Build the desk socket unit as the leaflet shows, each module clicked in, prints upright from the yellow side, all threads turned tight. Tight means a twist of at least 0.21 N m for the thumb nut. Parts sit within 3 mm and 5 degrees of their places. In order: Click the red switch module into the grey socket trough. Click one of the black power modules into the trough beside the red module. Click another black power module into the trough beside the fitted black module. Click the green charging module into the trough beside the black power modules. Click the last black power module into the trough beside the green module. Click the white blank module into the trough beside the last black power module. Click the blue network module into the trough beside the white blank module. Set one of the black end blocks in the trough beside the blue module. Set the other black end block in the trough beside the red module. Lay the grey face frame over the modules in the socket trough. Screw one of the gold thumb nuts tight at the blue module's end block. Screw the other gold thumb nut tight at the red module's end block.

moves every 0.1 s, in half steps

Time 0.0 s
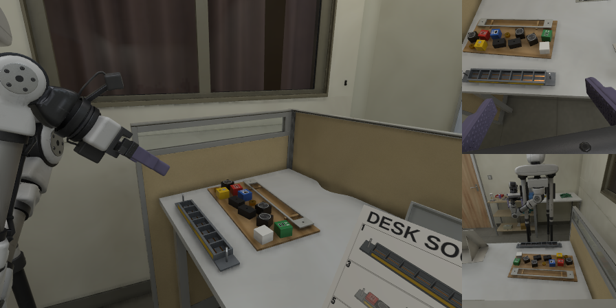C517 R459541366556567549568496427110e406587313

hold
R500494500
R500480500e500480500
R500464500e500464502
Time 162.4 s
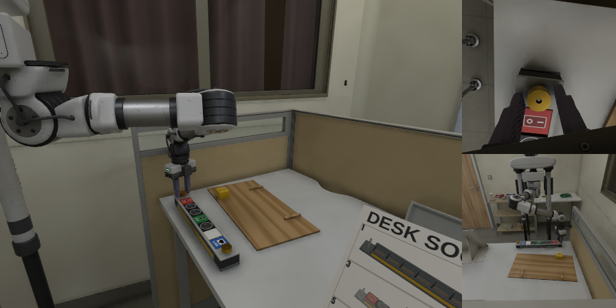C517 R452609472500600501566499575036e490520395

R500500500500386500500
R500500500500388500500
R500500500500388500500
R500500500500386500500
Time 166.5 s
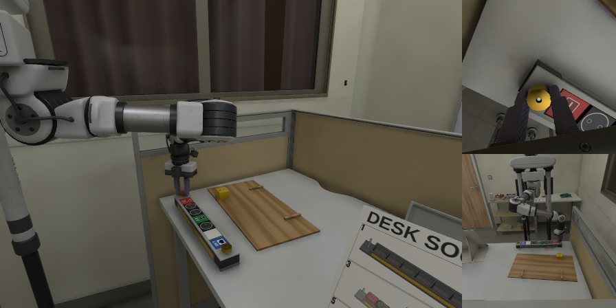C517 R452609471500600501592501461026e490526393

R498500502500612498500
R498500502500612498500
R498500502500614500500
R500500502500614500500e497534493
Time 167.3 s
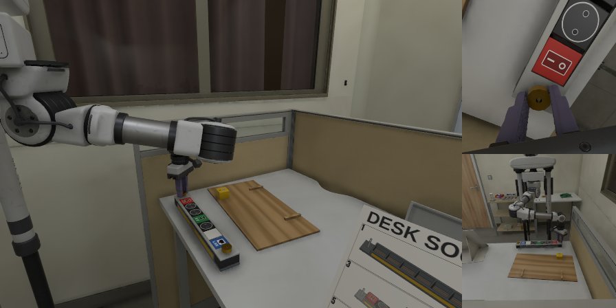C517 R452609472500600501455501411026e489538389

R498500502500568500500
R498500502500526500500
hold
hold
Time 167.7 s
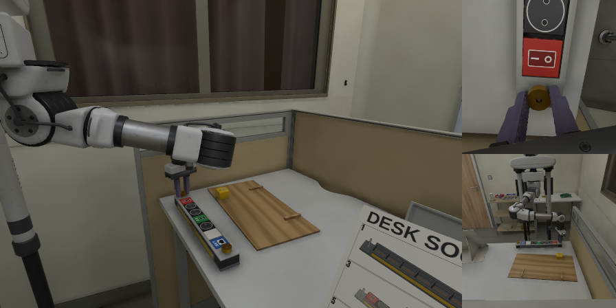C517 R452609472500600501430500429026e489540389

R498500502500498500510
hold
R498498502
hold
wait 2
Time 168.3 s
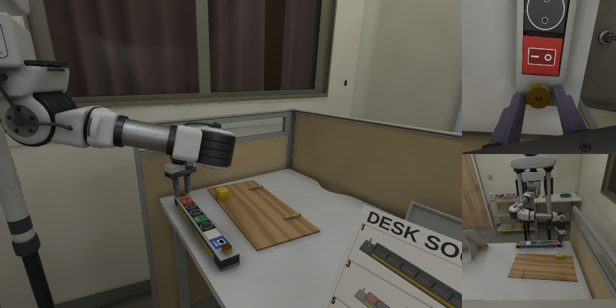C517 R452609472500600501430501428036e489540389

R502500500500492500500
R502500500500454500500
R500500498500414500500
R500500498500392500500
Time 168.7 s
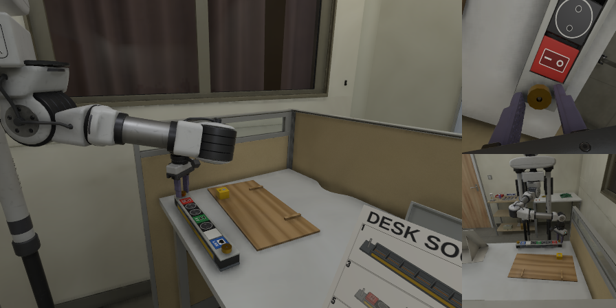C517 R452609472500600501465501406036e489537390

R500500500500388500500
R500500500500388500500
R500500500500386500500
R500500500500386500500
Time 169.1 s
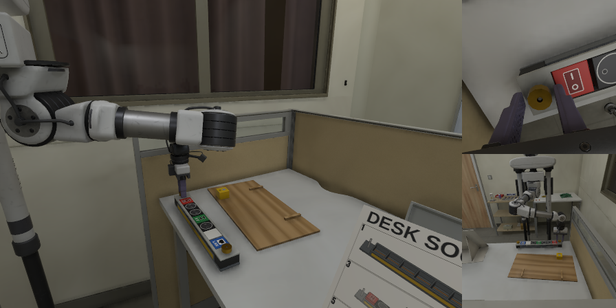C517 R452609472500600501536501407036e490531392

R500500500500388500500e501482506
R500500500500388500500
R500500500500386500500
R500500500500386500500
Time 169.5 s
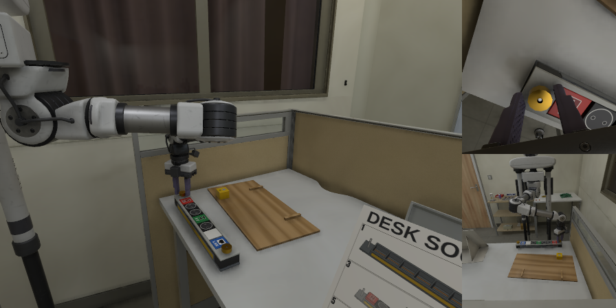C517 R452609472501600501596500473036e490526393

R500500500500388502500
R500500500500388502500
R502500500500388500500
R500500500500388500500
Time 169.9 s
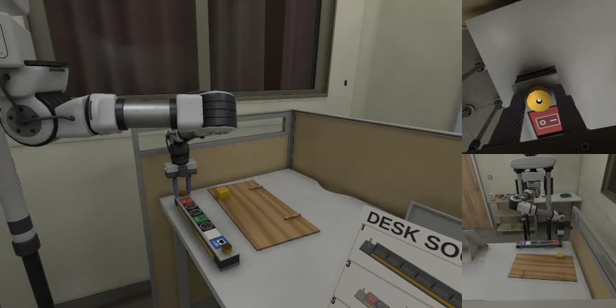C517 R452609472500600501586499552036e490522395

R500500500500388500500
R500500500500386500500e499492504
R500500500500386500500
R500500500500388500500
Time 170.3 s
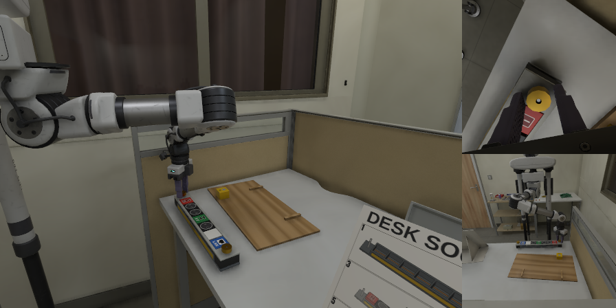C517 R452609472500600501520499598036e490519396

R500498500500388500500
R500500498498386502500
R500500500498386500500
R502500500500388500500
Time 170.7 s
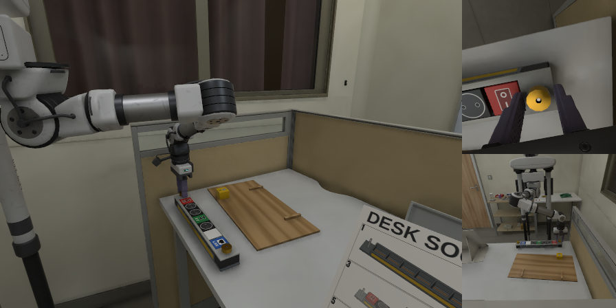C517 R452609472500600501442500581036e490515397

R500500500500388500500
R500500500500388500500
R500500500500386500500
R500500500500386502500
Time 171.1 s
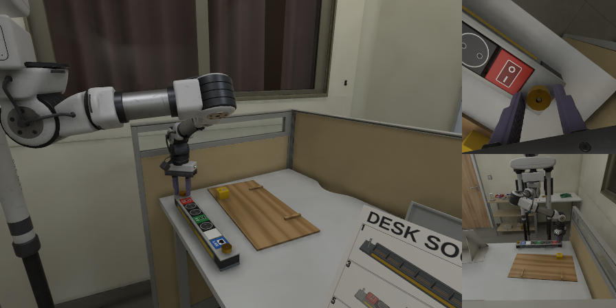C517 R452609472500600501401500513036e489513398

R500500500500394500500
R500500500500434500500
R500500500500474500500
hold
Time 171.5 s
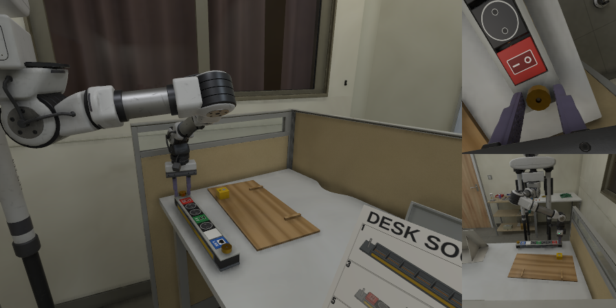C517 R452609472500600501404500472036e489511399

R500500500500500500464
hold
R500500500
hold
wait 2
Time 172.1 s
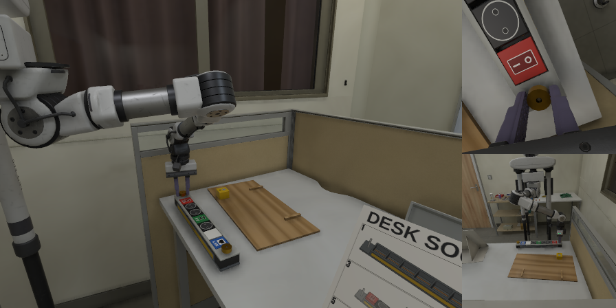C517 R452609472500600501404500472026e489511398

R500500500500508500500
R500500500500546500500
R500500500500588500500
R500500500500608500500
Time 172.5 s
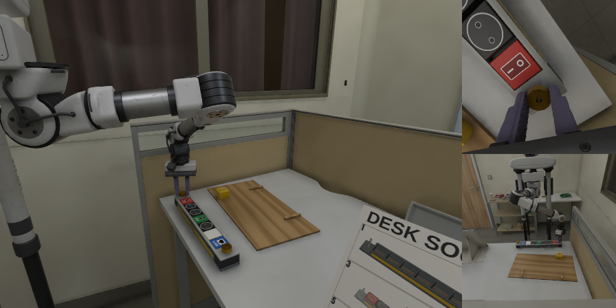C517 R452609472500600501400500504026e489512398

R500500500500612500500e503518493
R500500500500614500500
R500500500500614500500
R500500500500612500500
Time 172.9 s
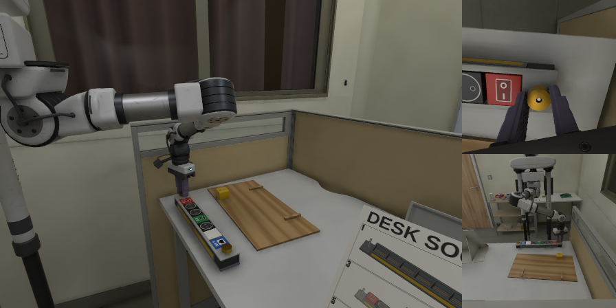C517 R452609472500600501435499576026e490515397

R500500500500612500500
R498500500498614500500
R498500500498614500500
R498500500500612500500
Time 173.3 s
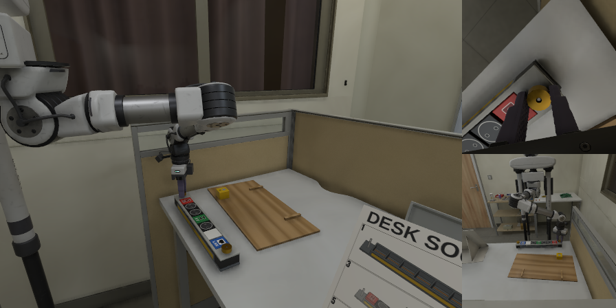C517 R452609472500600501512499599026e490517396

R498500500500612500500
R498500500500614500500
R498500502500614500500
R498500502500612500500
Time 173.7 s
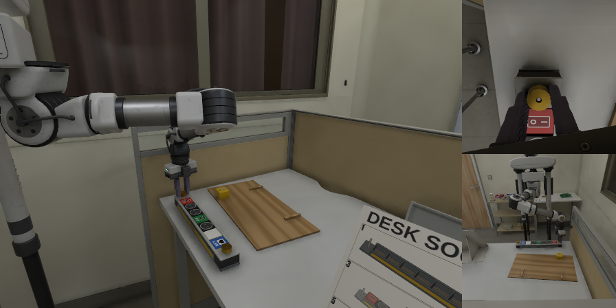C517 R452609472500600501581499559026e490520395

R498500502500612500500e500530492
R498500502500612500500
R498500502500614500500
R498500502500614500500
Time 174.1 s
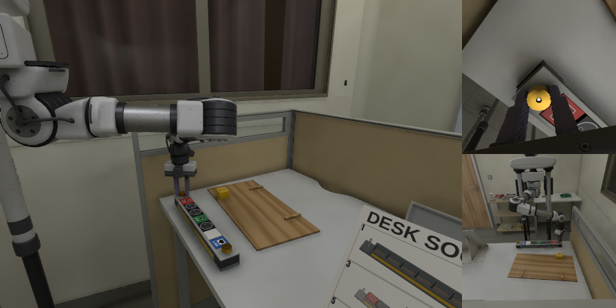C517 R452609472500600501598500481026e490526393

R498500502500612500500
R498500502500612500500
R498500502500612500500
R498500502500614500500
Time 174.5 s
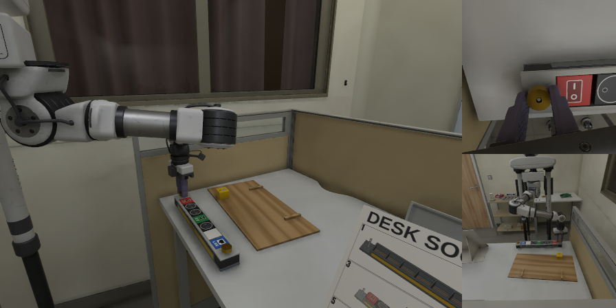C517 R452609472500600501553501415026e490530392

R498500502500614500500
R498500502500612500500
R498500502500612500500
R498500502500614500500e495534493
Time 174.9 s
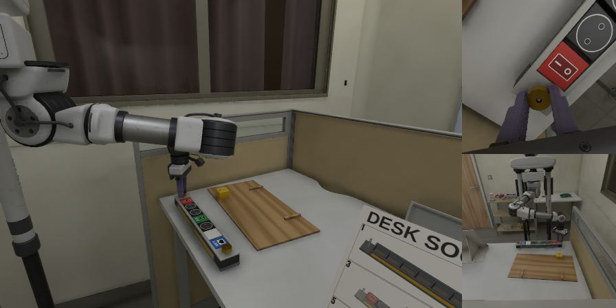C517 R452609472500600501484501401026e490536390

R498500502500606500500
R498500502500566500500
R498500502500526500500
hold
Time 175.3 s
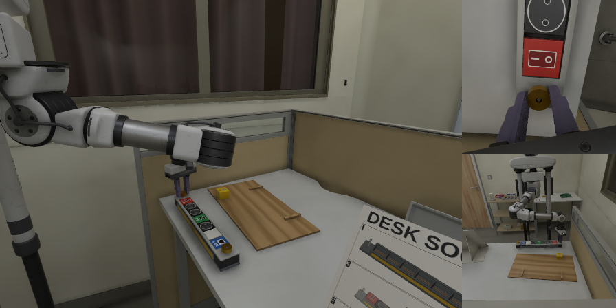C517 R452609472500600501430501429026e489540389

hold
R498500502500498500510
hold
hold
hold
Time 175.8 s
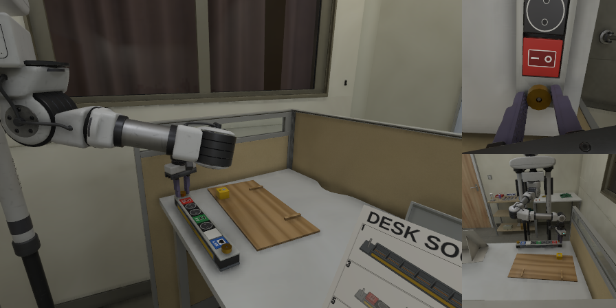C517 R452609472500600501430501429036e489540389

hold
hold
R500500498500492500500
R500500500500454500500
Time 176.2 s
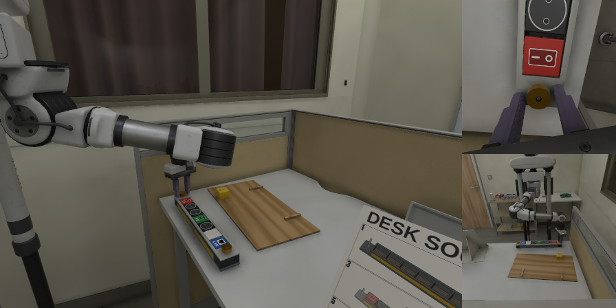C517 R452609472500600501434501425036e489540389

R500500500500412500500
R500500500500392500500
R502498500500388500500
R500500500500388500500
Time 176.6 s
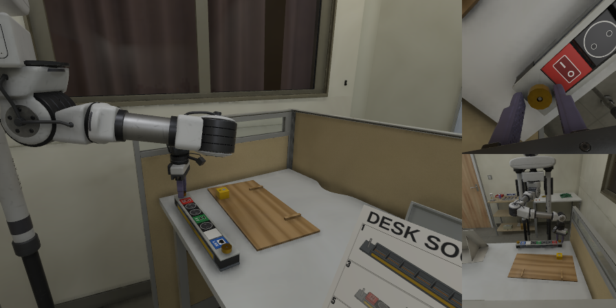C517 R452609472500600501506501400036e490534391

R500500500500386500500
R500500500500386500500e501482506
R500500500500388500500
R500500500500388500500
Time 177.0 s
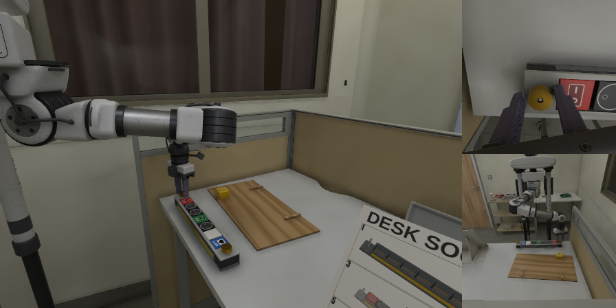C517 R452609472500600501577500436036e490529392

R502500500500388500500
R500500500500386500500
R500500498500386500500
R500500500500388502500
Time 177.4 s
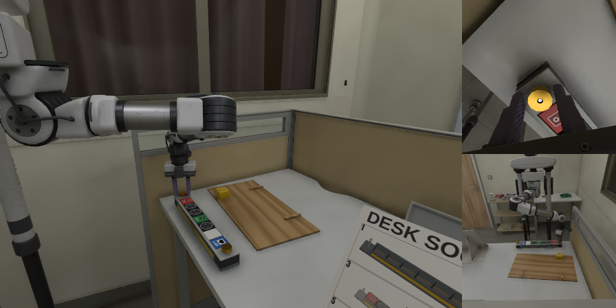C517 R452609472500600501599499514036e490524394

R502500500500388500500
R500500500500388500500e499486506
R500500500500386500500
R500500500500386500500
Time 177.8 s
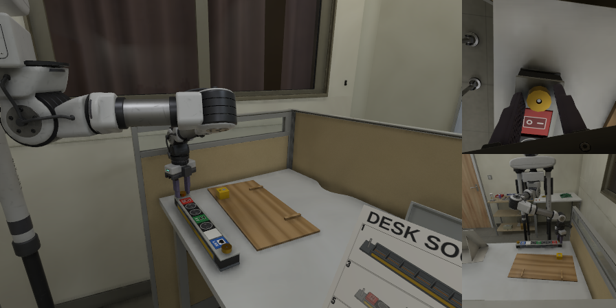C517 R452609472500600501557499582036e490520395

R500498500500388500500
R500498500498388500500
R500500500498388500500
R500502500500388500500
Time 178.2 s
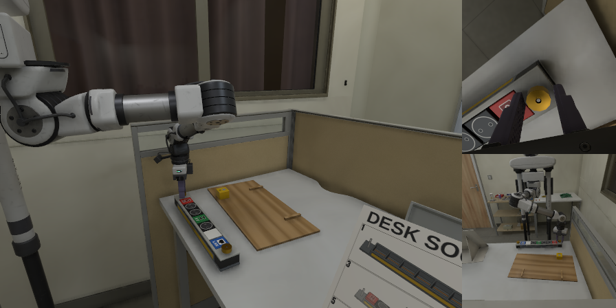C517 R452609472500600501480499598036e490516397

R500500500500386502500e500492500
R500500500500386502500
R500500500500388500500
R500500500500388500500
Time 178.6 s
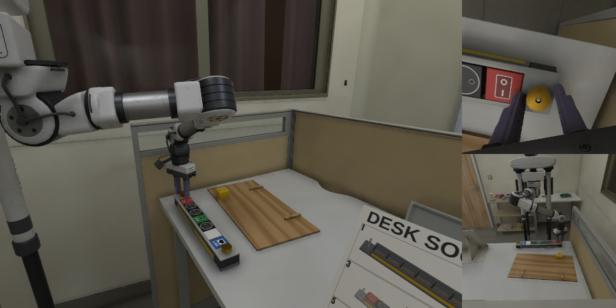C517 R452609472500600501414499552036e490514398

R500500500500386500500
R500500500500386500500
R500500500500396500500
R502500500500434500500
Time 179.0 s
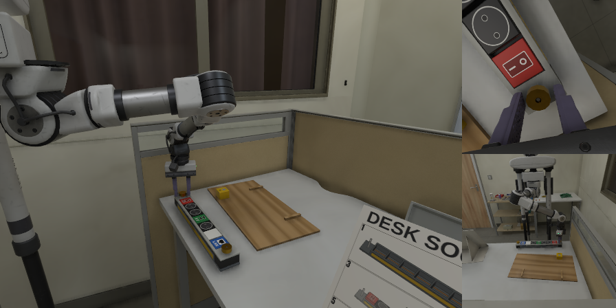C517 R452609472500600501403500478036e489511399

R502500500500474500500
hold
R500500500500500500464
hold
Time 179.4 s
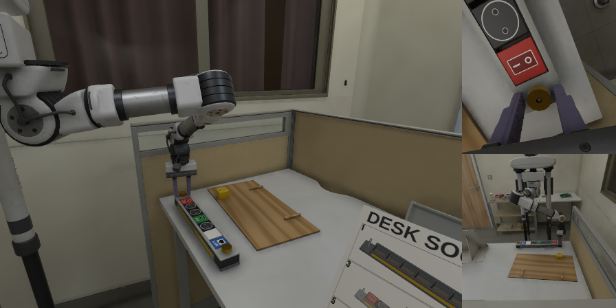C517 R452609472500600501404500472036e489511399

hold
hold
hold
hold
R500500500500508500500
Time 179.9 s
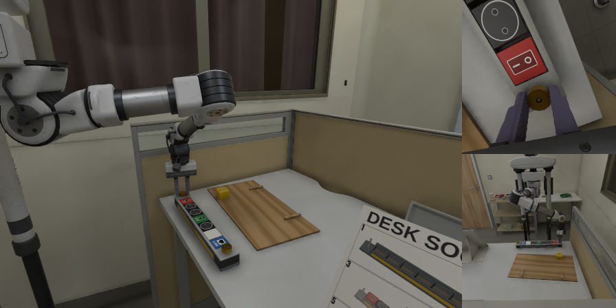C517 R452609472500600501404500473026e489511399

R500500500500546500500
R500500500500586500500e503514493
R500500500500606500500
R500500500500610500500
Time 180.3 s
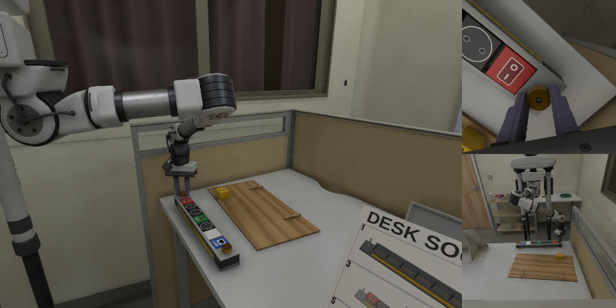C517 R452609472500600501403499524026e490513398

R500500500500610500500
R500500500500610500500
R500500500500610500500
R500500500498610500500
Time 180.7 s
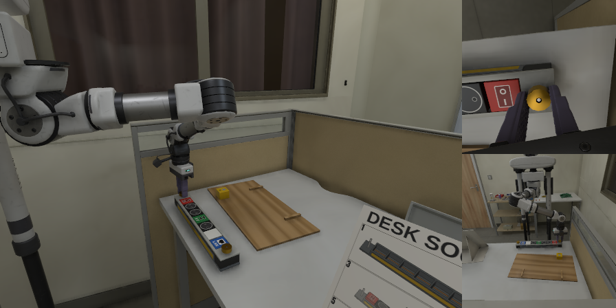C517 R452609472500600501449499586026e490515397

R498500500498610500500
R498500500500612500500
R498500500500612498500
R498500500500610500500
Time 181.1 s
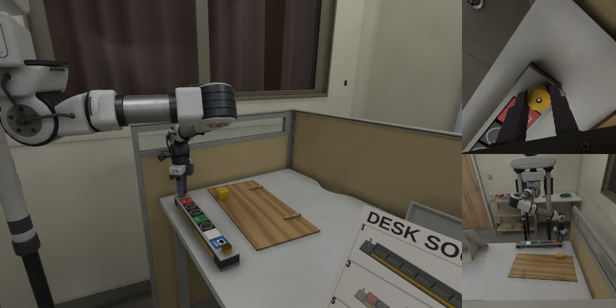C517 R452609472500600501528499596026e490518396

R498500500500610500500
R498500502500610500500e501522496
R498500502500610500500
R498500502500610500500
